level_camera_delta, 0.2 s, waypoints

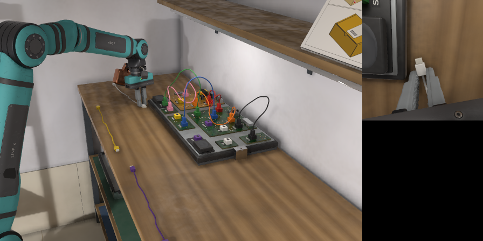R -169 601 1507, 7 99 -10, -80 0 -60, 13. Base. Camera 616, 0 41 91, 100 1 0

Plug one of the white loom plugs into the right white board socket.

R500486499503500499487 B500500500
